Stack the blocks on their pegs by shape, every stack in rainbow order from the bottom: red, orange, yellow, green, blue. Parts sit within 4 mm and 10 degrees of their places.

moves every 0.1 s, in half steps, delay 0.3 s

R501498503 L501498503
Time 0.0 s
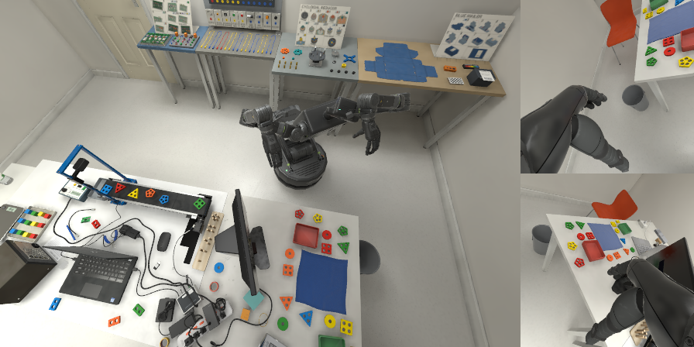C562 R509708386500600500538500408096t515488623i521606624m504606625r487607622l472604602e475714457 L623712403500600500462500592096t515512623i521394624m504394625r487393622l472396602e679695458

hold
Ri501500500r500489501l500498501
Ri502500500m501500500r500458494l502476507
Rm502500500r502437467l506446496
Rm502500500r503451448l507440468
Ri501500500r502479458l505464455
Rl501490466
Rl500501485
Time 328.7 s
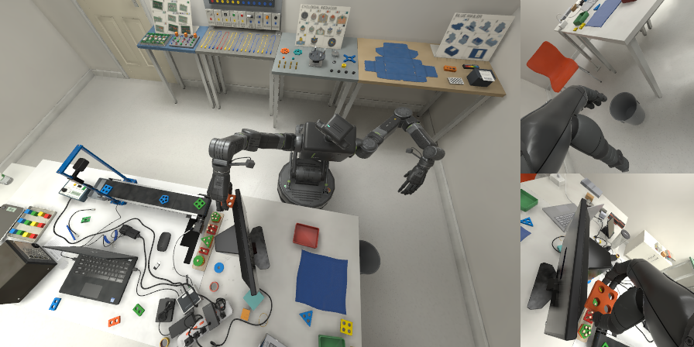C562 R454686319500600500475500403047t516516624i524578625m506578625r490543556l478542551e478689397 L701771373500600499554500584096t515512623i521394624m504394625r487393622l472396602e707734468

R433580492
R439584492
R445590492e462556509
R452594492t500517497e462560509
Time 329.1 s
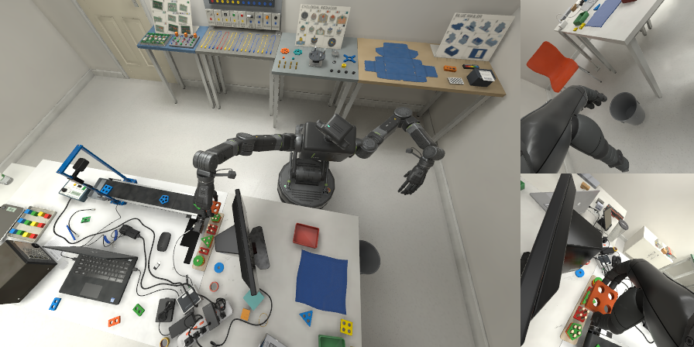C562 R438703317500600500475500403047t516516624i524578625m506578625r490543556l478542551e470698397 L700771373500600499554500584096t515512623i521394624m504394625r487393622l472396602e707734468

R458596493e466554515
R462598492e471550519
R470602495e471552519
R474602494
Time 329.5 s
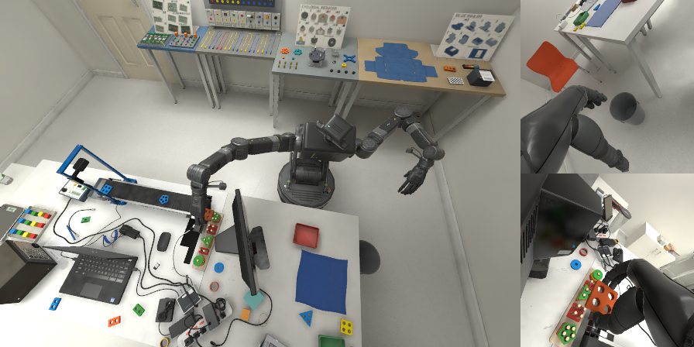C562 R427723315500600500475500403047t515516624i524578625m506578625r490543556l478542551e463710400 L700771373500600499554500584096t515512623i521394624m504394625r487393622l472396602e707734468

R480602497500502500500
R484604496
R490598498
R494586500
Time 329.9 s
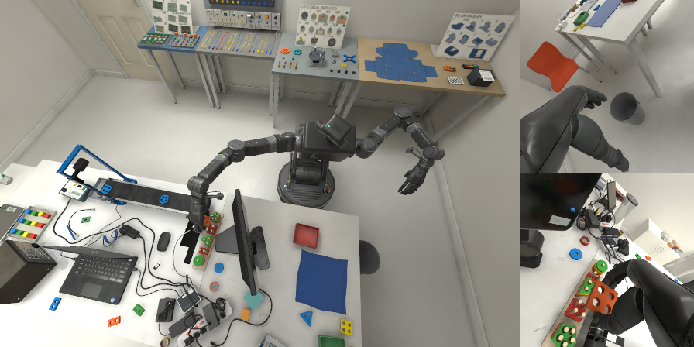C562 R421746314500600500475500403047t515516624i524578625m506578625r490543556l478542551e458720403 L700771373500600499553500584096t515512623i521394624m504394625r487393622l472396602e707734468

R497568501
R499548502
R502522501
hold
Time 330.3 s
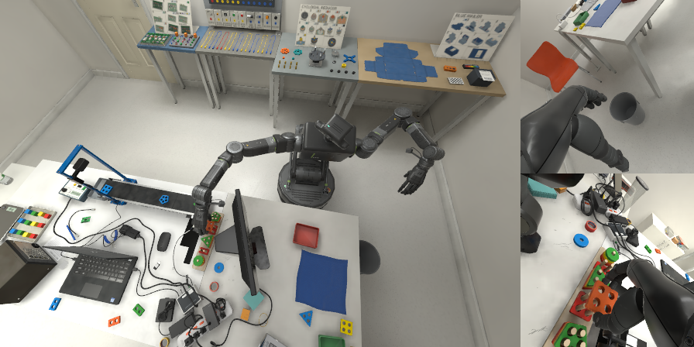C562 R419765313500600501474501403047t515516624i524578625m506578625r490543556l478542551e455728406 L700771373500600499554500584096t515512623i521394624m504394625r487393622l472396602e707734468

hold
hold
hold
hold
R500498500498502499500
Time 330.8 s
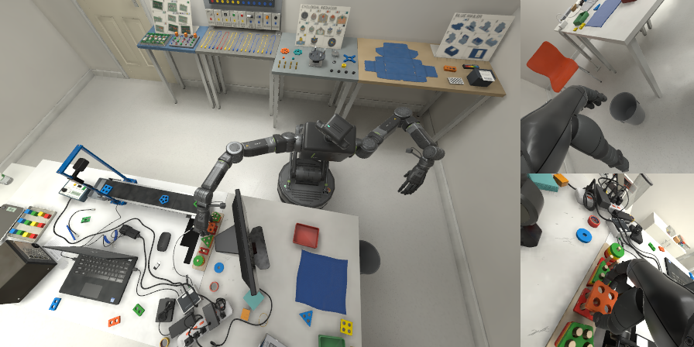C562 R419768313500600500474500403047t515516624i524578625m506578625r490543556l478542551e455729407 L700771373500600499554500584096t515512623i521394624m504394625r487393622l472396602e707734468

R500502500498504499500
R500504500
R501506503
R501506503
R501506503
R500506500
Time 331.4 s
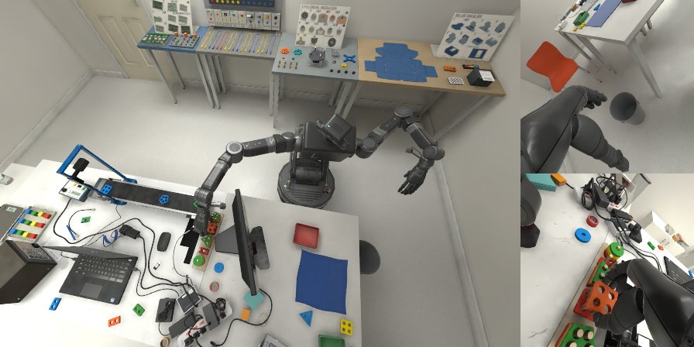C562 R419769313500600500473500404047t515516624i524578625m506578625r490543556l478542551e455729407 L700771373500600499554500584096t515512623i521394624m504394625r487393622l472396602e707734468

R500506500
R502506501
R501504503
R499502502
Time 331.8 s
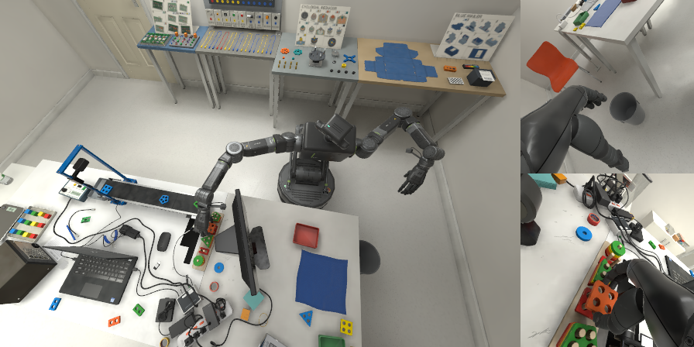C562 R419771313501600500473500404047t515516624i524578625m506578625r490543556l478542551e455730407 L700771373500600499554500584096t515512623i521394624m504394625r487393622l472396602e707734468

Rt502517497
R502498501
hold
Rt501513499i499494500m499494499
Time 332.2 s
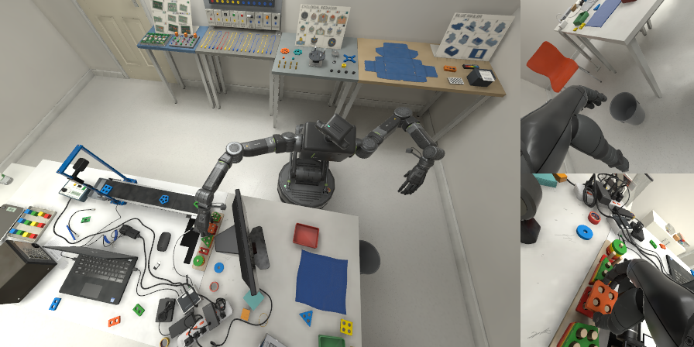C562 R419773313501600500473500404047t515516624i524578625m506578625r490543556l478542551e455730408 L700771373500600499554500584096t515512623i521394624m504394625r487393622l472396602e707734468

Rt500504500i500498500m500498500
Rt500499500i500501500m500501500
Rt500499500
Rt500499500i500502500m500502500
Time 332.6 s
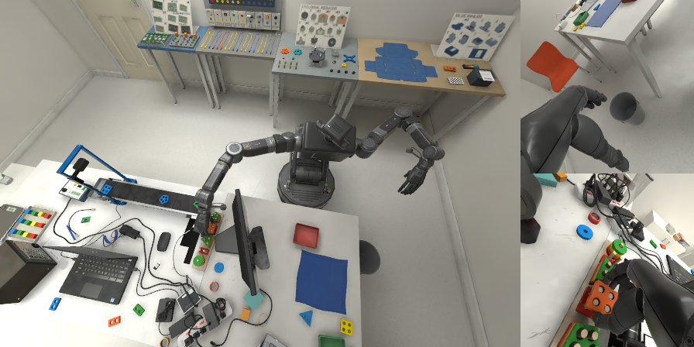C562 R419773313500600500473500404048t516515624i524578625m506578625r490543556l478542551e455730408 L700771373500600499554500584096t515512623i521394624m504394625r487393622l472396602e707734468

Rt500498500i500502500m500502500
R502496501i500502500m500502500
Rt500498500r500499502l500499501
R502494501m500501500r500497503l500498505
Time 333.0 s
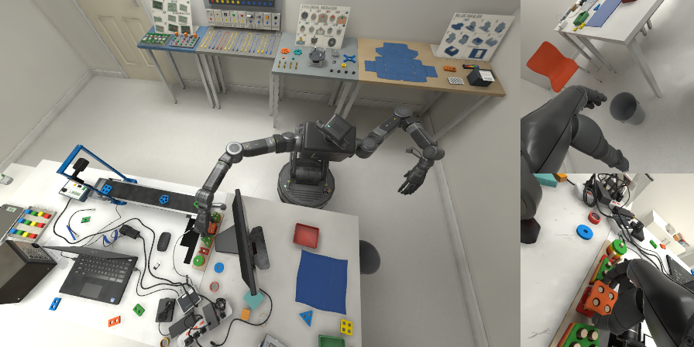C562 R419773313500600500473500404053t516512624i524581625m506581625r490543556l478542551e455730408 L700771373500600499554500584096t515512623i521394624m504394625r487393622l472396602e707734468

R501484503r500498506l500499504
R501468503r500499504l501498504
R510440508499498502500l501499504
R521416517499496502500r500500502l501500504
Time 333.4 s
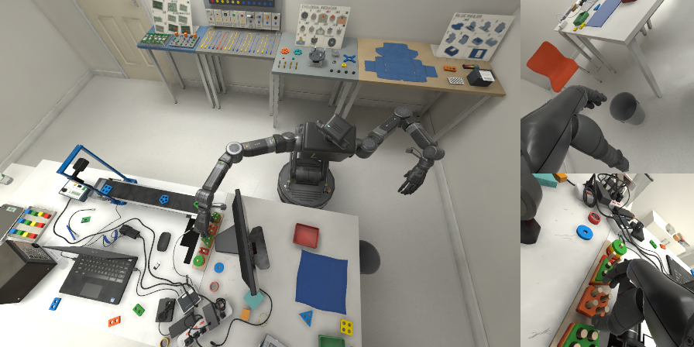C562 R419772313501600500473500404056t515511624i524582625m506582625r490540560l478540554e455730408 L700771373500600500554500584096t515512623i521394624m504394625r487393622l472396602e707734468

R528406521500494500500r500500502
R531402525501492498500r500500502
R534404524502492501500r500500502l500500501
R533404525502492501500r500500502
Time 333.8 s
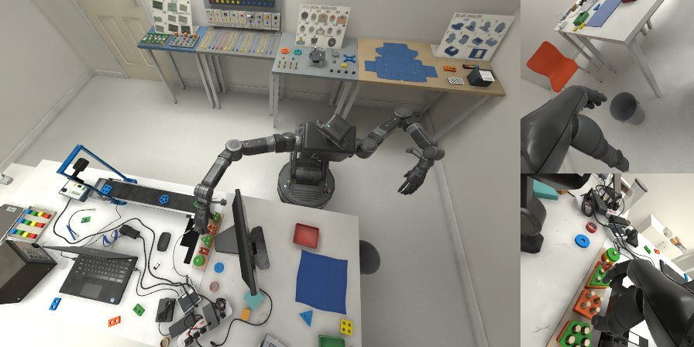C562 R422756316500600499475499403056t515511624i524582625m506582625r490540563l479539559e455725410 L700771373500600499554500584096t515512623i521394624m504394625r487393622l472396602e707734468

R535404526500490500500
R535404526500490500500r500500501
R537406527500490500500
R537406527501488498500
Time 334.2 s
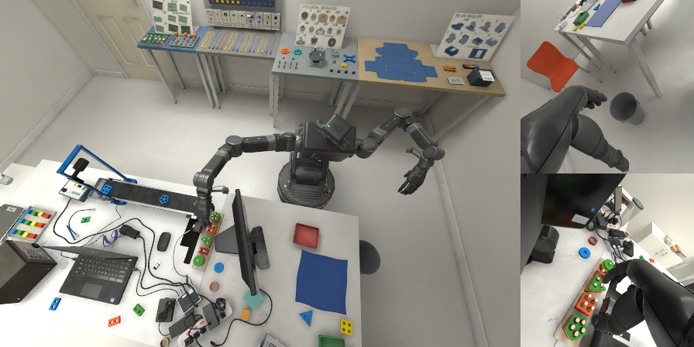C562 R429736321500600499482499402056t515511624i524582625m506582625r490540565l479539560e456719412 L700771373500600500554500584096t515512623i521394624m504394625r487393622l472396602e707734468

R536406529503488499500
R538406529502490501500
R540408530500490500500
R541410533500490500500
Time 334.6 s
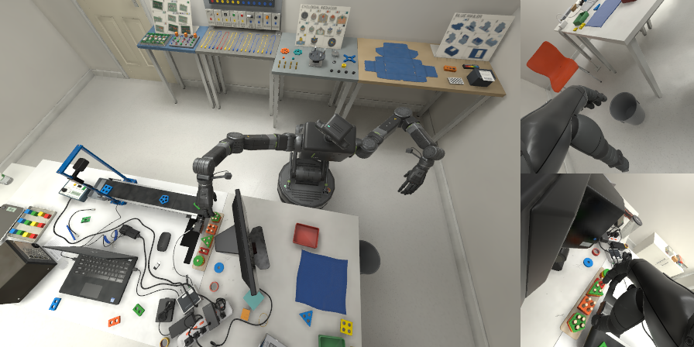C562 R437716327500600500490500401056t515511624i524582625m506582625r490540566l479539560e459710411 L700771373500600499554500584096t515512623i521394624m504394625r487393622l472396602e707734468

R543410533500492500500
R545412534500492500500
R543418533500492500500e530458488
R540430530e527462491
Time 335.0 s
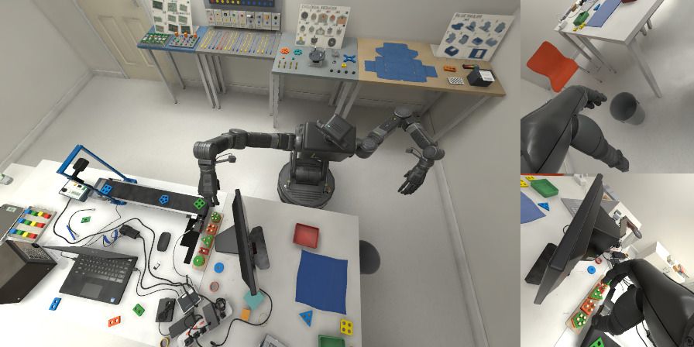C562 R445697334500600499496499400056t515511624i524582625m506582625r490540566l479539560e463701411 L700771373500600499554500584096t515512623i521394624m504394625r487393622l472396602e707734468

R530448522502496501500
R523462517
R513480511
hold
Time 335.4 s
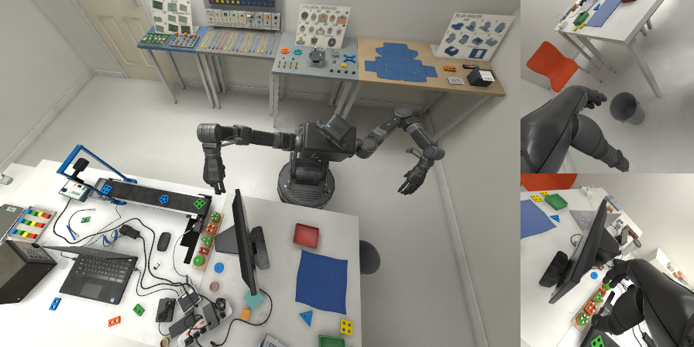C562 R454682340500600499501499400056t515511624i524582625m506582625r490540566l479539560e469692409 L701771373500600499554500584096t515512623i521394624m504394625r487393622l472396602e707734468

hold
hold
hold
hold
B501500502
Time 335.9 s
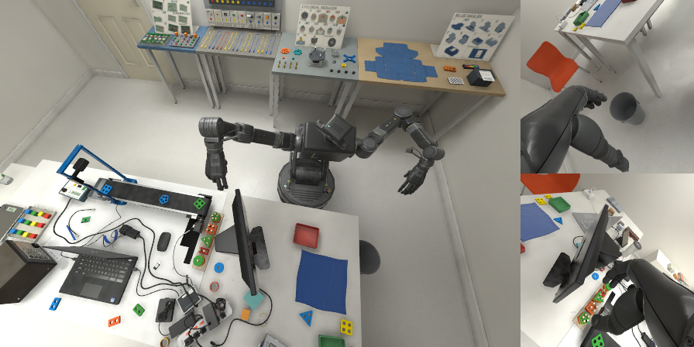C562 R455679341499600500501500400056t515511624i524582625m506582625r490540566l479539560e471691409 L700771373500600499554500584096t515512623i521394624m504394625r487393622l472396602e707734468

B503500509
B505499519
B508498529
B511498538
B514498547
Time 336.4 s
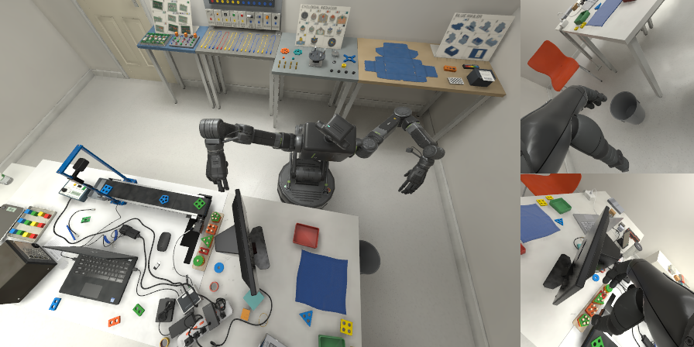C562 R458679337499600500504500400056t515511624i524582625m506582625r490540566l479539560e471691405 L702771375500600499551500586096t515512623i521394624m504394625r487393622l472396602e706734470

B516498555
B518497563
B520497569
B521497573
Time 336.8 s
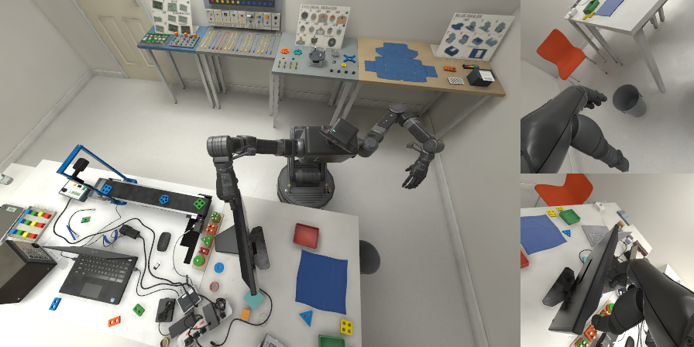C562 R473679314500600500517500402056t515511624i524582625m506582625r490540566l479539560e477691384 L710771385500600499539500592096t515512623i521394624m504394625r487393622l472396602e701734479

B522497578
B523497580
B523497581
B524497581
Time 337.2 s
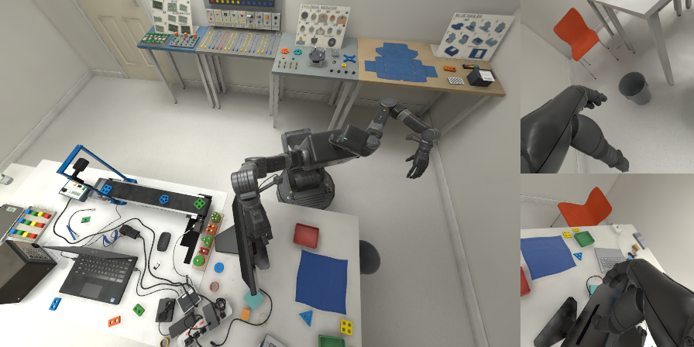C562 R503680283500600500539500408056t515511624i524582625m506582625r490540566l479539560e492691352 L719771403500600500518500598096t515512623i521394624m504394625r487393622l472396602e690734494

B523497579
B523497579
B521498575
B520498570
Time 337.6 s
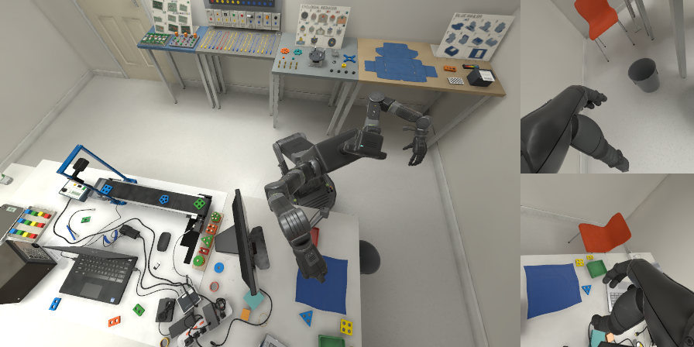C562 R543679256500600500559500420056t515511624i524582625m506582625r490540566l479539560e516691321 L724771425500600500494500600096t515512623i521394624m504394625r487393622l472396602e674734506

B518497564
B516497557
B514498548
B512498541
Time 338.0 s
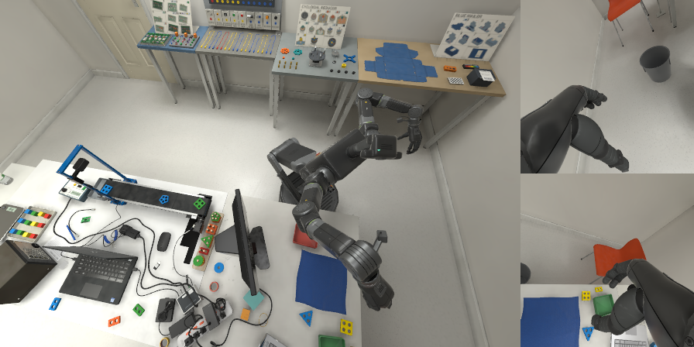C562 R588680241499600500577500436056t515511624i524582625m506582625r490540566l479539560e543691299 L724771447500600500471500596096t515512623i521394624m504394625r487393622l472396602e658734514

B509499530
B506499521
B503499511
hold
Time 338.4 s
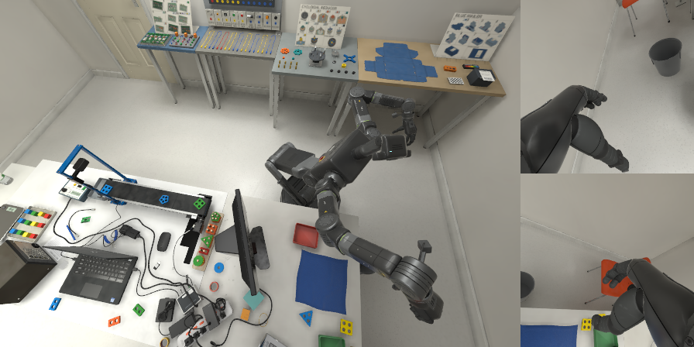C562 R609680237500600500583500444056t515511624i524582625m506582625r490540566l479539560e561691289 L722771457500600500461500592096t515512623i521394624m504394625r487393622l472396602e648734517

R497498501501500498500
hold
hold
R495522492t500498500i500503500m500503500
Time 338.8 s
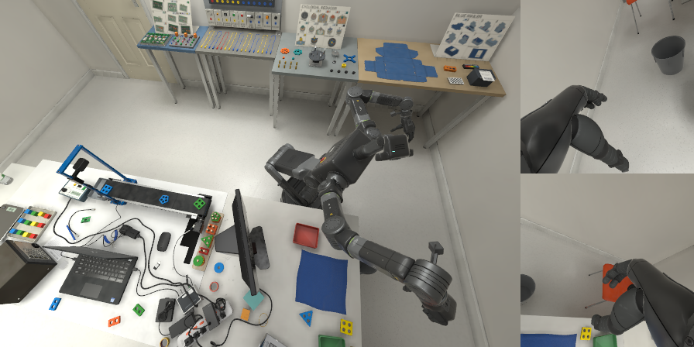C562 R612679237500600500584500446056t515511624i524582625m506582625r490540566l479539560e564691288 L722771459501600500459500591096t515512623i521394624m504394625r487393622l472396602e647734517

R486546482500498500500t500496500i500505500m500505500
R475574469502494501500
R473590464500492500500
R474598462500492500500
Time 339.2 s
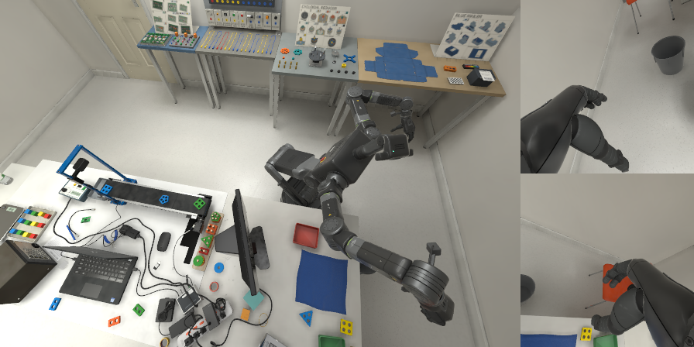C562 R611684236500600500584500446060t515509624i524584625m506585625r490540566l479539560e560695286 L722771459500600500459500591096t515512623i521394624m504394625r487393622l472396602e647734517

R471598463500492500500
R471598463500490500500
R473598464501490498500
R474598462501490498500
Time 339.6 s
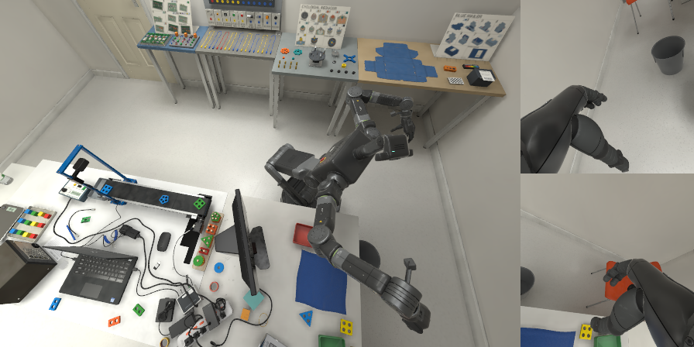C562 R605705227499600500587500451064t515507624i524586625m506587625r490540566l479539560e550709282 L722771459500600500459500591096t515512623i521394624m504394625r487393622l472396602e647734517

R473598464500490500500
R473598464500490500500
R473598464500488500500
R473598464500488500500
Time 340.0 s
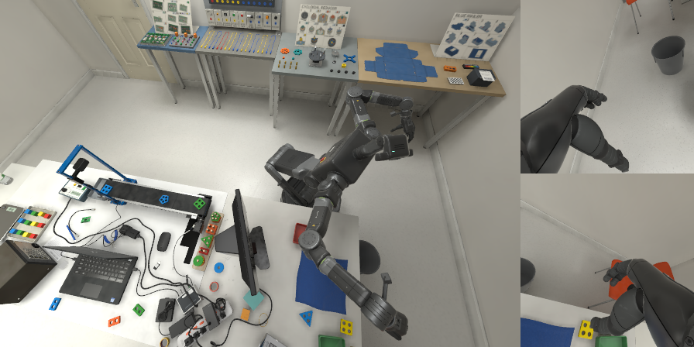C562 R600726219500600500591500458064t515507624i524586625m506587625r490540566l479539560e543720281 L722771459501600500459500591096t515512623i521394624m504394625r487393622l472396602e647734517

R475596465498490499500
R473598464498492499500
R473596464500492500500
R476590467500494500500
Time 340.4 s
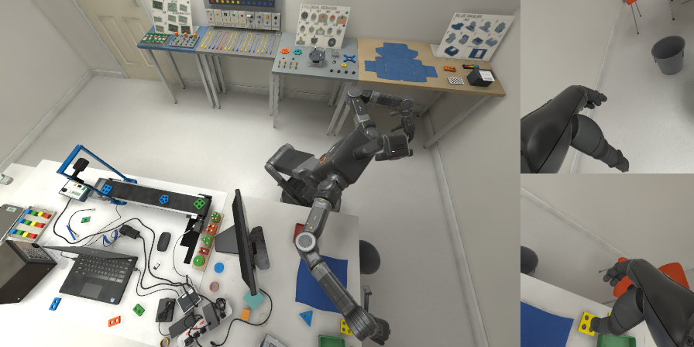C562 R594748211500600500594500466064t515507624i524586625m506587625r490540566l479539560e540728281 L722771459501600500459500591096t515512623i521394624m504394625r487393622l472396602e647734517

R481580471498494499500
R484562479e510516491
R489542485e509512493
R494522493e506506496
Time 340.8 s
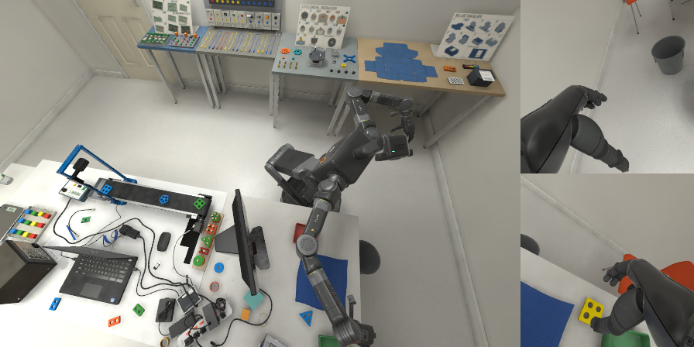C562 R589768204500600500596500471064t515507624i524586625m506587625r490540566l479539560e542731280 L722771459501600500459500591096t515512623i521394624m504394625r487393622l472396602e647734517

Re503502499
hold
hold
R500498500
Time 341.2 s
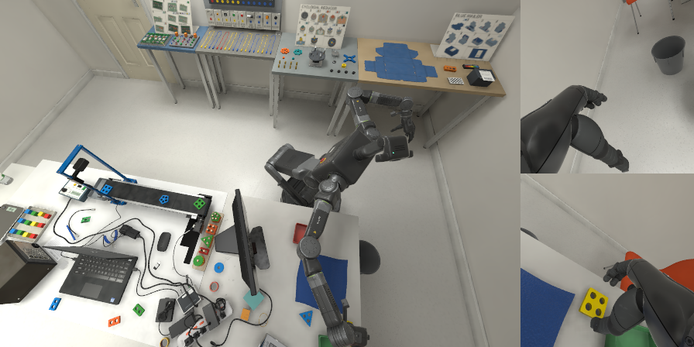C562 R587774202500600500596500472064t515507624i524586625m506587625r490540566l479539560e543732279 L722771459501600500459500591096t515512623i521394624m504394625r487393622l472396602e647734517

hold
R500500500500498500500
R501504496
R500512494500496500500
R500520494
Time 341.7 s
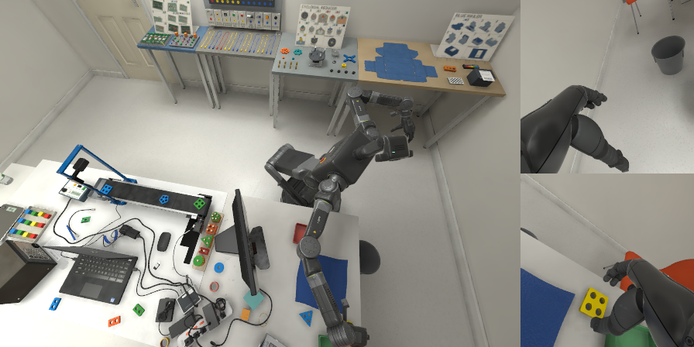C562 R587775202500600500596500472064t515507624i524586625m506587625r490540566l479539560e543732279 L722771459501600500459500591096t515512623i521394624m504394625r487393622l472396602e647734517

R500526496
R499528497
R500528500
R499522502
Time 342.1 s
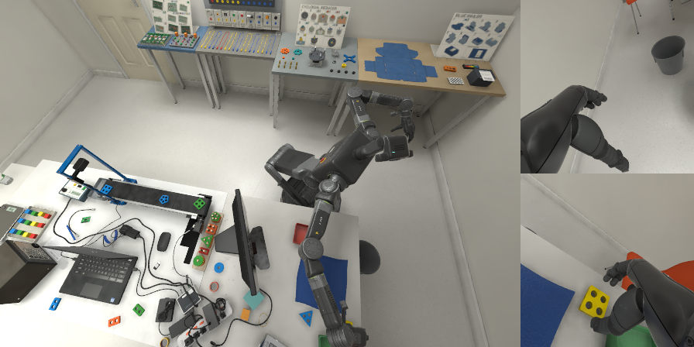C562 R587779200500600500596500474064t515507624i524586625m506587625r490540566l479539560e545733278 L722771459501600500459500591096t515512623i521394624m504394625r487393622l472396602e647734517

R499516502
R500510500
R502506501
hold
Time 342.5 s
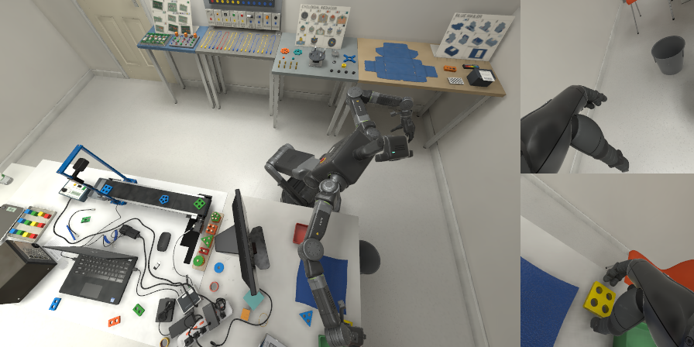C562 R587784200500600500596500474064t515507624i524586625m506587625r490540566l479539560e545734278 L722771459501600500459500591096t515512623i521394624m504394625r487393622l472396602e647734517

hold
hold
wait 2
R501498503
hold
